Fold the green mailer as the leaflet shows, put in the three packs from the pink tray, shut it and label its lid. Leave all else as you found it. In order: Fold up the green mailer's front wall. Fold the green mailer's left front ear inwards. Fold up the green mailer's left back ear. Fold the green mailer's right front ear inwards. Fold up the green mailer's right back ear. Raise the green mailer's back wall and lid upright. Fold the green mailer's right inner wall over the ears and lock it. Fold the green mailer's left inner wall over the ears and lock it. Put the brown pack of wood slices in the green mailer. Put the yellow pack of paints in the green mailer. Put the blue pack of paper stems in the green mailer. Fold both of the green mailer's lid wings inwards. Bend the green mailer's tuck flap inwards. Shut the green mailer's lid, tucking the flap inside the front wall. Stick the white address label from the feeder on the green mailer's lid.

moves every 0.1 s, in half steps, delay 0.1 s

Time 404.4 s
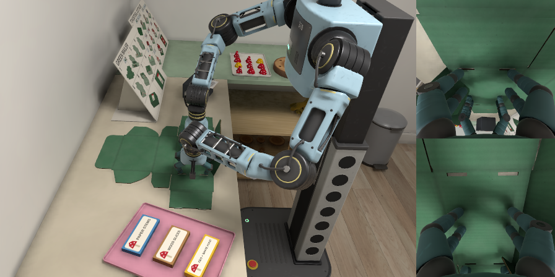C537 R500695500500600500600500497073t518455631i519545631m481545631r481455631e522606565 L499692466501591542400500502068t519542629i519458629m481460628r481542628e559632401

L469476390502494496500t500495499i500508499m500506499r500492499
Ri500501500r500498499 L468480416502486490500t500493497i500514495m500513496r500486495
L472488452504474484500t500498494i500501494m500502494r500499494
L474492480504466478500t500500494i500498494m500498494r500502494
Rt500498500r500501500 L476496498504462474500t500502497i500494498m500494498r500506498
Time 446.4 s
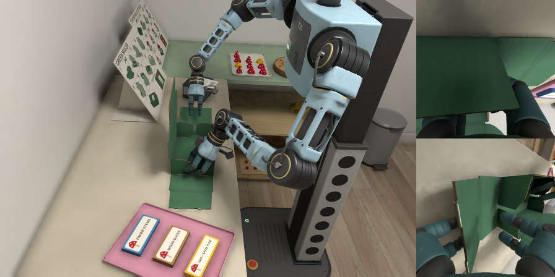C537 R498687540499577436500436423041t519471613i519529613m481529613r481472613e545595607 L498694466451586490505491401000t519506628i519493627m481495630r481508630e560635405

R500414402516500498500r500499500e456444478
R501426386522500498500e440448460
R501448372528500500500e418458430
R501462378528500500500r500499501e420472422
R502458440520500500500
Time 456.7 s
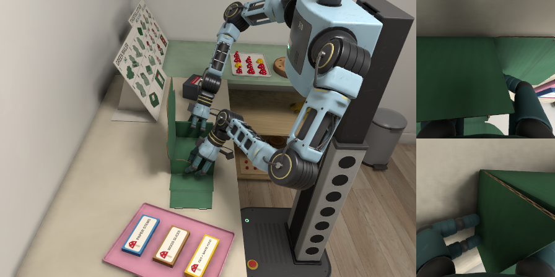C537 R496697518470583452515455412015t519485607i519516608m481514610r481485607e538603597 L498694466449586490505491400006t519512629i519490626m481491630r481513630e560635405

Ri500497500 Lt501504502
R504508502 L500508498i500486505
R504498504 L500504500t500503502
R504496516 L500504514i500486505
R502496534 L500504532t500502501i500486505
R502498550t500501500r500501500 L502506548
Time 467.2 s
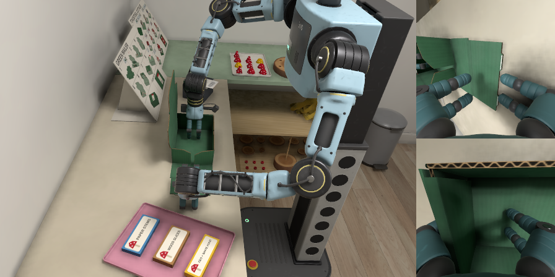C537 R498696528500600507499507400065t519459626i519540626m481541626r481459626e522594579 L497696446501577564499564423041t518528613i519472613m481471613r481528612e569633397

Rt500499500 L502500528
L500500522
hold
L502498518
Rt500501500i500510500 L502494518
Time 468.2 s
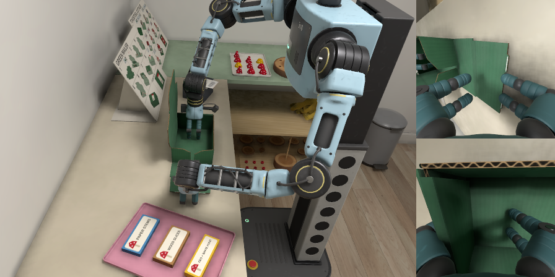C537 R498696528500600507499507400071t519457626i519545625m481543625r481457625e522594579 L497693449501577563499563423042t519530614i519472613m481471613r481529613e569634397

Rt500503500i500503501r500504500 L500482516
Ri500502501m500501501 L500480518t500499499r500499499
Rt500504500i500501501r500505500 L500476522t500499499
Rm500500501 L500472526r500499499
Ri500500501 L502468532
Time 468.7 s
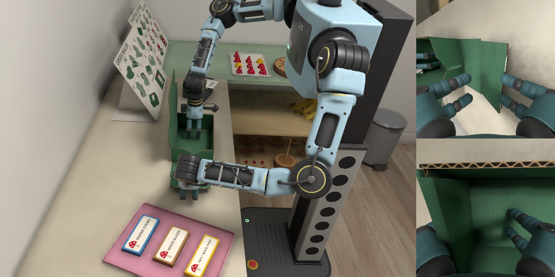C537 R498696528500600507499507400071t519458625i519545626m481543626r481457625e522594579 L497689450501578563499563422041t519528613i519472613m481471613r481528613e569633396

Ri500499501r500506500 L502466540
Rt500505500i500498501m500499500 L502466546
Ri500497501 L502470550t500501501r500501501
Ri500496501r500507500 L502476538
L500480504t500502502r500502502
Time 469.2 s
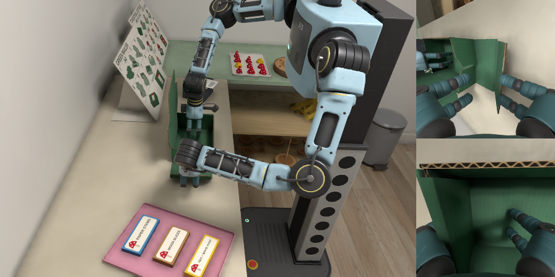C537 R498696528500600507499507400071t519458625i519545626m481543626r481457625e522594579 L497682457501578563499563422039t519527611i519472613m481471613r481527611e568633396

Ri500495501m500498500 L500494464
Rt500505501i500494501m500497501r500507500 L500518434r500502502
Ri500492501 L500550426r500501500
Rm500496501 L500578442
Rt500505500i500491501 L500584462
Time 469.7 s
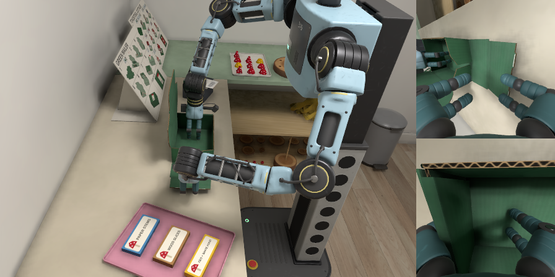C537 R498696528500600507499507400070t519459626i519545626m481543626r481458626e522594579 L497684449501577564499564423041t519529613i519472613m481471613r481529613e569632394

R504512500i500490501r500507501 L502560482
Rm500496500r500507500 L502530492
Ri500492500m500496500r500506500
hold
Rt500504499m500496500
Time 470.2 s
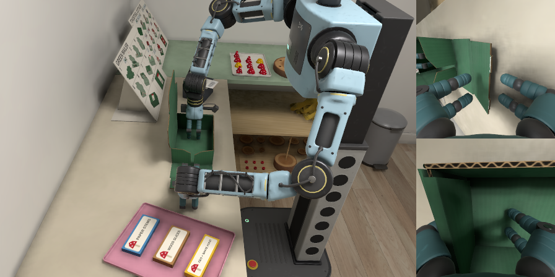C537 R498696527500600507499507400066t519460626i519542626m481541626r481460626e522594579 L497694445501576564499564424041t519529613i519472613m481471613r481529613e569633396

Ri500492500 L500500502
Rt500503499 L500504510
L498508522
L498508542
Rr500505499 L500504562
L502494562
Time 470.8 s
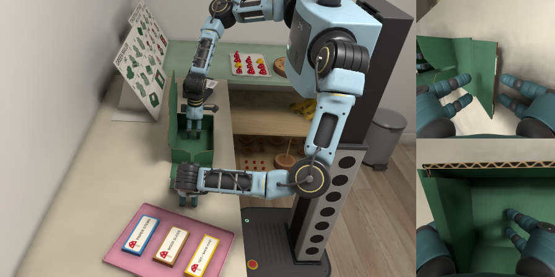C537 R498696527500600507499507400064t519460625i519540625m481541626r481460626e522594579 L496695449501577564499564423041t519529613i519472613m481471613r481529613e568634397

Rt500503500i500495501 L502484552
L502460544
L502432546
Rt500502500i500496501 L502410558498500500500
Rr500505500 L502404574494502500500
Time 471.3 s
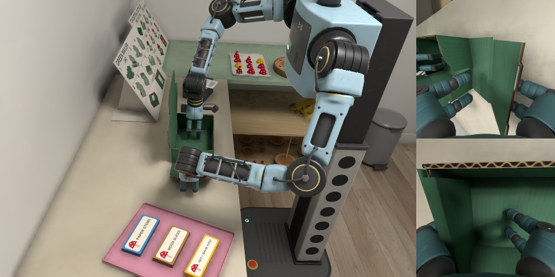C537 R498696527500600507499507400064t519459625i519540626m481541626r481459625e522594579 L497688460501577564499564423041t519529613i519472613m481471613r481529613e568635400

L502412594486502500500
Ri500497501 L501424610478502500500
L503444624474500500500
Rm500496501 L503462626472500500500
Ri500498501 L502460574478500502500
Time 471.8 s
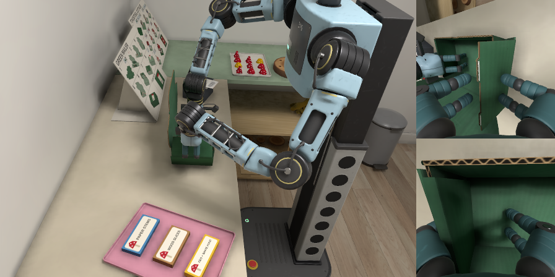C537 R498696527500600507499507400064t519459625i519540626m481541626r481459626e522594579 L497672480501585553499553415041t519529613i519472613m481471613r481529613e559635405

L500446498488500502500
Rt500502501i500498501r500504500 L500450426502500500500
Ri500498501m500495500 L501466386514500500500
L499496368522500498500e560484420
Ri500499501 L499516360524500500500e570482424
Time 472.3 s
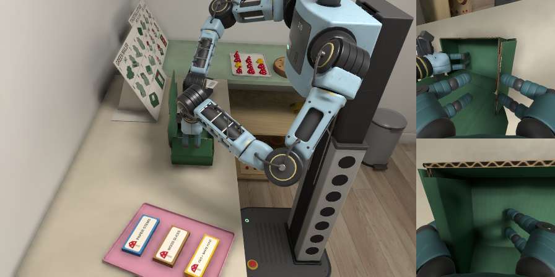C537 R498696527500600507499507400064t519459626i519540626m481541626r481459626e522594579 L497664475500586550499550414041t519529613i519472613m481471613r481529613e556633405

L499540360524500500500
L499554368524500500500
Rt500501499m500498500 L498548402518500500500
Ri500500501r500503500 L500530444
Rm500499500
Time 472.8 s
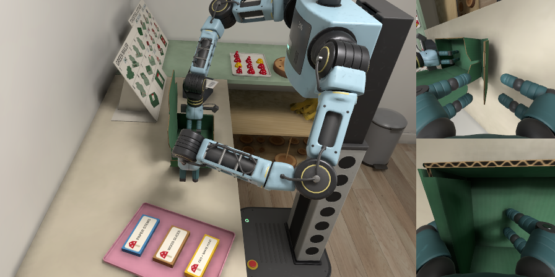C537 R498696527500600507499507400064t519459626i519540626m481539626r481459626e522594579 L496672450501577564499564423041t519529613i519472613m481471613r481529613e569630392

hold
Rm500500501
Rm500500501
Ri500501501m500501501
L500502500
Rm500502500r500503500 L502530486506500500500
L502566470514498500500
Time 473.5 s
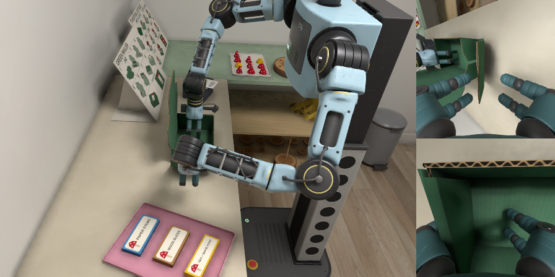C537 R498696527500600507499507400064t519459625i519540626m481539626r481459626e522594579 L496673448501577564499564423041t519529613i519472613m481471613r481529613e570629391

Ri500501501 L504590478518498500500
Ri500501501m500503501 L504590502516498500500t500499499i500501499m500501499r500499499
Rr500502500 L502560544t500498499i500503499m500503499r500497499
Ri500502502 L502526578i500501499m500501499r500499499
Rt500500501m500504501 L502496600500500500500t500497499i500504498m500504498r500496498
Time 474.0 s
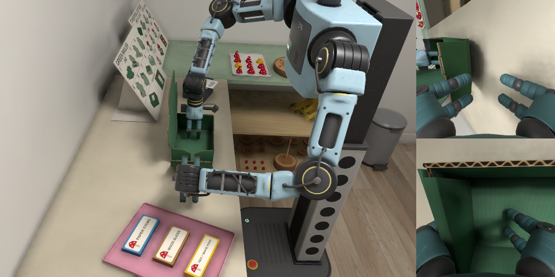C537 R498696528500600507499507400065t519459625i519540625m481539625r481459626e522594579 L497687447500570572500572430039t519528612i519472612m481472612r481528612e571633396

L501478608t500494497i500509496m500509496r500491496
Ri500502501 L501472608t500491495i500514493m500514493r500486493
Rm500505500 L501474606t500491494i500513492m500513492r500487492
L502482594t500504500i500493501m500494501r500506501
Rt501501499 L500490578496500500500t500504502i500490503m500492503r500508503
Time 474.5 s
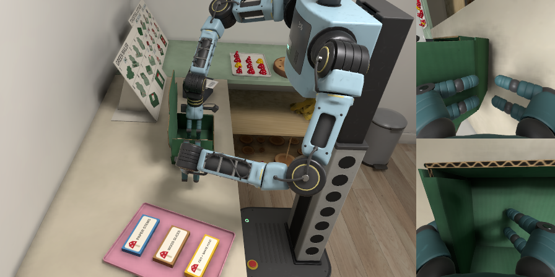C537 R498696528500600507499507400065t519459626i519540626m481540626r481460626e522594579 L497684468501570572500572430018t519519607i519485606m481485606r481515606e568637403

Ri500503501 L500500562494500500500t500506502i500485505m500490504r500510504
Rr500501499 L500508552490500500500t500503501i500489503
Rm500505501r500501500 L502516542486500500500i500490503r500503501
Rt499500500 L504524536480500500500m500495502
L502532526470500500500i500492503m500495503
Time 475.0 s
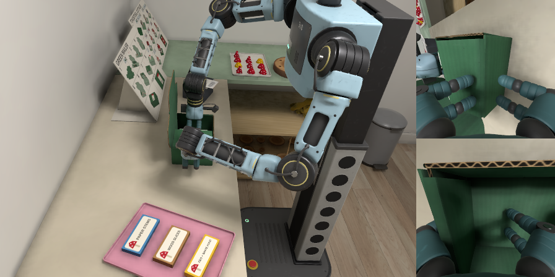C537 R498696528500600507499507400065t519459625i519540625m481540625r481459625e522594579 L497684481501573569500569427034t519525609i519475609m481478608r481524609e564639409

L502536516462500500500
L500536506454500502500
L500534502450500502500t500499500i500496501m500500501r500499500
Rr500501500 L500534502448500502500t500497499i500505498m500505498r500495498
L502534500448500500500
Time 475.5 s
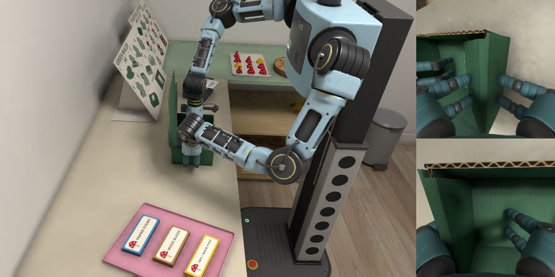C537 R498696528500600507499507400065t518459625i519541626m481541626r481459626e522594579 L497691484500588548499548412037t519525610i519472612m481475610r481525609e559638414

L502536498448498500500i500506498m500505498
Ri500503501 L502536496448500500500i500504498
L500532494452500500500t500498499r500498500
Rt500500501 L500528492458500500500i500502499m500503500r500497500
L500518490t500495498i500504497m500506499r500494499
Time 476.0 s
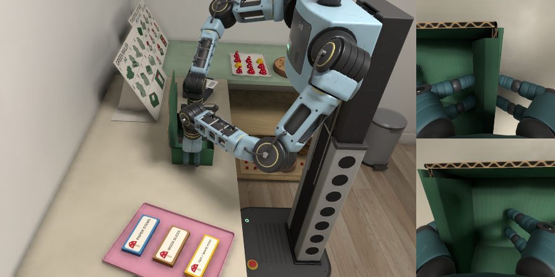C537 R498696528500600507499507400065t518459625i519541626m481541626r481459626e522594579 L497697483500599514499514401028t519522608i519478609m481479607r481521607e552637422

Rr500501500 L502508490490500500500i500504497m500506498r500494498
Rr500501500 L502502488504500498500t500496498i500505497m500506498r500494498
Rr500499500 L502502488512500498500t500496499m500507498r500493498
Rr500499500 L502500490518500498500i500505498m500507498
Rt500500499 L502498492520500498500t500497499i500506497m500508497r500494498
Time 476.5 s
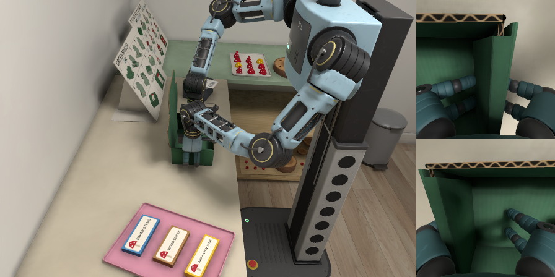C537 R498696528500600507499507400066t518459626i519541626m481541626r481459626e522594579 L497699482500600505499505400023t519519607i519480608m481481607r481518607e550637424

L502498492522500498500t500497498i500507496m500510496r500494497
L502496494522500498500t500497498i500508495m500511495r500494497
Ri500502502 L500496494m500511494r500493497
L500496496510500500500t500496498i500508494m500511492r500493496
Lm500511492r500492496
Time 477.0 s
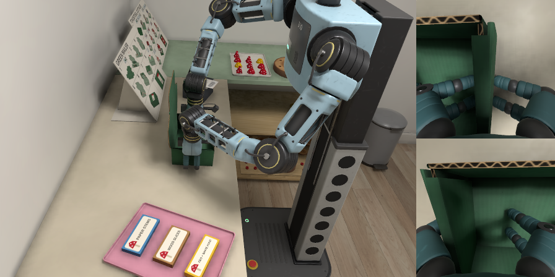C537 R498696528500600506499506400067t518459625i519542626m481542626r481459626e522594579 L497699481500598519499519402020t519517607i519481608m481482608r481517607e553637420

Rm500503500 Li500506496
Lt500497498m500509493r500493496
Rm500502500 Lm500509493r500493496
Ri500501501 Lt500496497i500505497r500492495
Lm500509492
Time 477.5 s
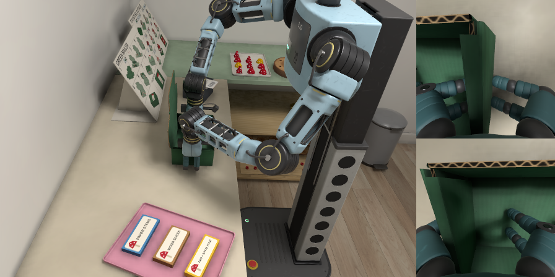C537 R498696527500600506499506400066t518459625i519542626m481542626r481459626e522594579 L497699481500598520499520402014t519515607i519485605m481486607r481514606e554638419

L502494500r500492495
L502492500
Lt500497497
Rm500501501 Li500502499
Lt500491496i500507498m500512493r500488494
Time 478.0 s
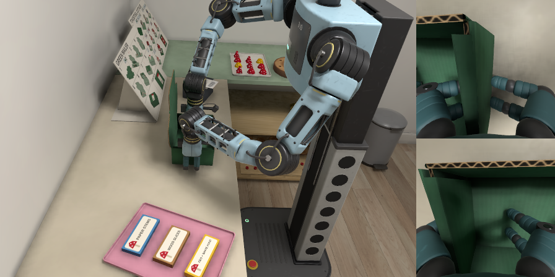C537 R498696527500600506499506400066t518459625i519541626m481542625r481459626e522593579 L497698481500598521499521402010t519514606i519488604m481489605r481513606e554638419

hold
Rm500501501 Lm500511493r500488494
Rt500500501r500501500 Lr500488493
Rm500501501 L500494504504500504500i500506497m500511491r500488492
L498488504516500514500r500488491
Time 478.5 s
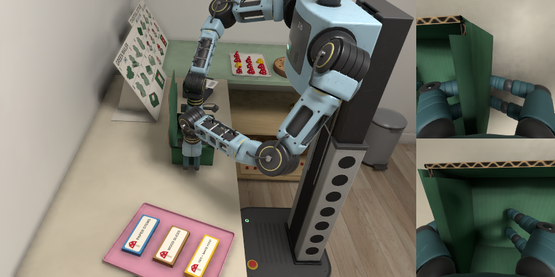C537 R498696527500600506499506400066t518459626i519541626m481542626r481459626e522593579 L497698480500598521499521402005t519511607i519490606m481491606r481511607e554637418

L496484504526500526500m500511490
L496482504534502532500
Rm500500501 L496482502536504538500
L496484502532506540500m500513486
Rt500501499i500503502 L496488502528506542500t500495497i500506496m500512486r500489491e560502462
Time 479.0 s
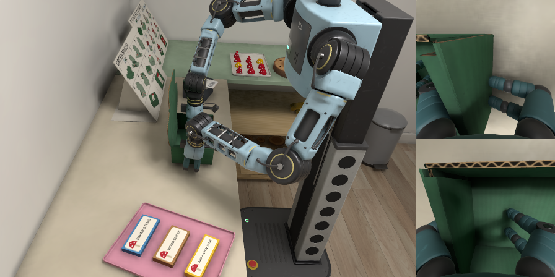C537 R498696527500600506499506400066t518459626i519541626m481541626r481459626e522593579 L496696481486592536494536407006t519511606i519489607m481489609r481511608e561638411

L496496502520504536500t500496499i500505497m500511487r500491493
Rm500501501 L498502500514504528500t500498499i500503498m500508492r500494496
L500508500t500499500i500501499m500501499r500499500
Ri500503501 L502512500t500501499i500499499m500498500r500501500
Ri500503501 L502516500
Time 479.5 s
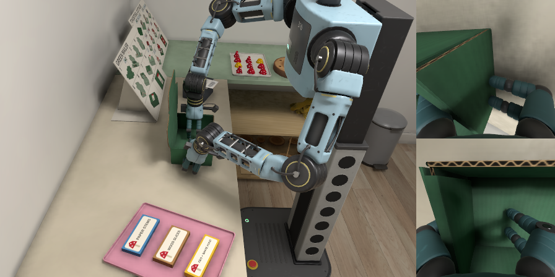C537 R498696527500600506499506400065t518459625i519541626m481541626r481459626e522593579 L495696481470583547483544412008t519512606i519487609m481488610r481512608e569639407

L504520502t500501500i500499499r500501500
Lt500502500i500499499m500498499r500502500
L506520502i500499500
hold
Rr500501501 Lr500501501
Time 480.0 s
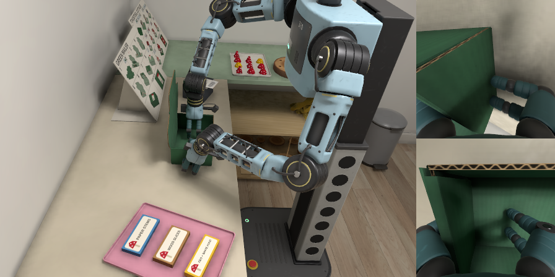C537 R498696527500600507499507400065t518459625i519541626m481541626r481459626e522594579 L494696482469582548483545412013t519514606i519485608m481486610r481514607e569639407

Lr500501501
Rt501500501
hold
Rm500500499r500501500
hold
Rt499500500 Lt500502499i500499500m500495500r500504501
Ri500503500r500500499 L504504500t500504501i500498501r500505502
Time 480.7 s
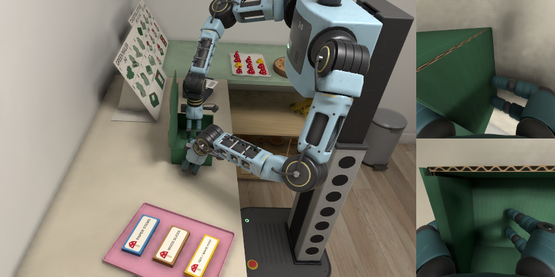C537 R498696528500600507499507400066t519459626i519541626m481541625r481459626e522594579 L494697482469582549482545413015t519515606i519484608m481485610r481515608e569639407

L504490502500502504500t500506502i500496501m500495500r500507502
Rt500500499i500503501 L504480502496502500500i500494501m500496500r500505501
R504508502m500500501 L504476502494500492500i500494500m500497499
R504478508 L504476500490498484500t500501501i500497500
R506440514504500500500r500501500 L502482500488498482500i500500499
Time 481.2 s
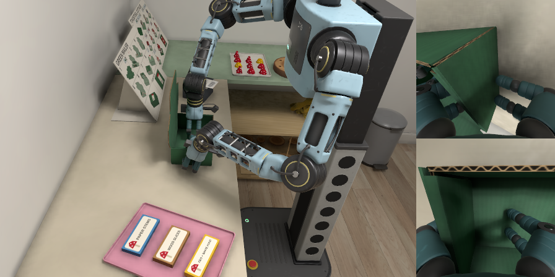C537 R498696528500600507499507400066t519459625i519541625m481541625r481459625e522594578 L495694482471583547483544412028t519521608i519477609m481478609r481522609e568639407

R504404518i500501501 L502482498488498482500i500501500
R504384518i500498500r500500501e512430546 L504480498488498482500t500501500i500500501m500499500r500501500
R510396540494502500500e530436566 L506460496482496478500i500499500
R518414568486500500500i500498499 L506434492476496472500t500503500i500497500m500497500r500503500
R526434594478500500500 L508416478472496472500t500504502i500496502m500496502r500504502
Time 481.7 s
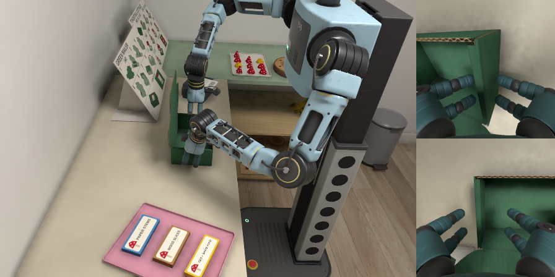C537 R498678533499600507498507400067t519459625i519542626m481541626r481459626e524583586 L495689482483591538491537408030t519523609i519477609m481477609r481523609e563638409

R529442606476500500500 L514412458474496474500i500497502
R531444610474500500500r500500499 L520416432476498480500t500502501r500502501
R531446606474500500500 L526422410478498486500
R524458578480500500500 L529426396480500488500
R514476544 L531430392480500490500
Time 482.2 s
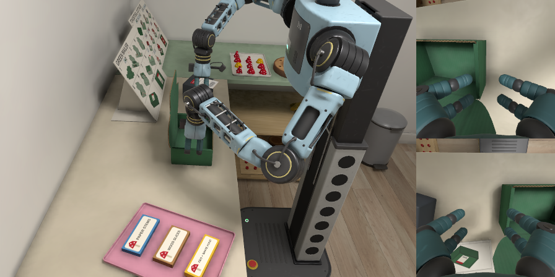C537 R504666554499599489498489401066t519459625i519541625m481541626r481459626e546578610 L499671470496597522497522402037t519526611i519474611m481474611r481527611e555634407

L522448416484500492500
L512472450
hold
hold
hold
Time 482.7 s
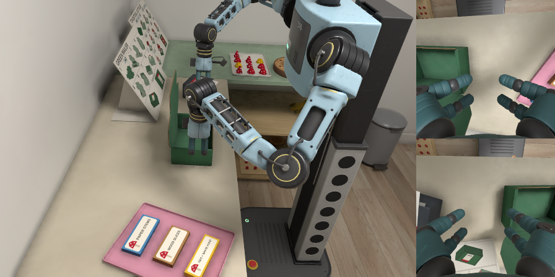C537 R505664557499599486498486401066t519459625i519541625m481541626r481459625e554578615 L502664457500599514498514401037t519526611i519474611m481473611r481527611e556629399

hold
hold
hold
L502502498
L502504496
hold
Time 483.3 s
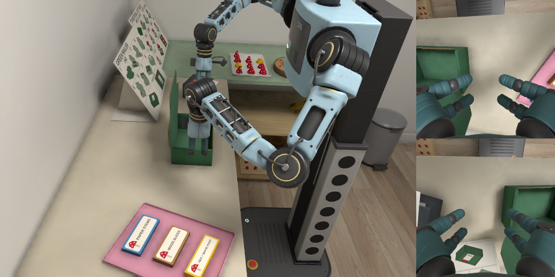C537 R505664557499599486498486401066t519459625i519541625m481541626r481459625e554578615 L502664457500599514498514401037t519526611i519474611m481473611r481527611e556629399

hold
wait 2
Lt500502502i500498502m500498502r500501502
Lt500510511i500490511m500490511r500510511
Lt500523519i500475519m500476519r500525519
Lt500531517i500467517m500467517r500533517
